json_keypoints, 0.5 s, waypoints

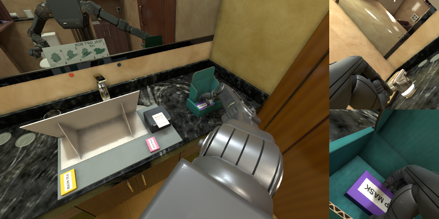R 303 -754 15, 0 0 -100, 92 -39 0, 50, tips 12 10 104, 17 72 105, 4 73 105, -11 73 103, -23 69 92. L 466 240 136, 70 3 -71, -71 -3 -70, 0, tips 18 -36 68, 15 -37 103, 5 -37 63, -8 -34 56, -19 -33 50. Base. Head -53 45. Camera 101 -66 648, 43 -56 -71, -80 -60 0
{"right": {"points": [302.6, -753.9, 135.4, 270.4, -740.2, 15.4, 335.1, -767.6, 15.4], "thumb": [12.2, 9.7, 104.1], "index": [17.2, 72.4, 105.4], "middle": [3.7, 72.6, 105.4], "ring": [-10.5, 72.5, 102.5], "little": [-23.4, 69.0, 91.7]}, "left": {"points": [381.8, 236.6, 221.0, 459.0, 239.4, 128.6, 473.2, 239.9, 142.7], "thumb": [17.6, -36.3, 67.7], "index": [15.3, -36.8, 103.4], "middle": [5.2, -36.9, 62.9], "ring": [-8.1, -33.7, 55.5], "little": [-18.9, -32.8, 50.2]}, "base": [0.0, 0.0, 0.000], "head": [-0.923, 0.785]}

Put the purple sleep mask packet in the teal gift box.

{"right": {"points": [302.4, -753.6, 134.5, 268.4, -739.2, 14.5, 336.2, -767.9, 14.4], "thumb": [12.4, 8.5, 104.2], "index": [17.2, 74.7, 105.4], "middle": [3.7, 75.1, 105.3], "ring": [-10.2, 75.0, 102.5], "little": [-23.4, 71.6, 91.7]}, "left": {"points": [381.6, 236.8, 221.0, 458.8, 239.4, 128.6, 473.0, 240.0, 142.7], "thumb": [18.1, -37.4, 67.5], "index": [15.2, -38.2, 103.5], "middle": [5.0, -36.4, 63.0], "ring": [-7.9, -33.6, 55.6], "little": [-18.7, -32.8, 50.9]}, "base": [0.0, 0.3, 0.000], "head": [-0.922, 0.785]}
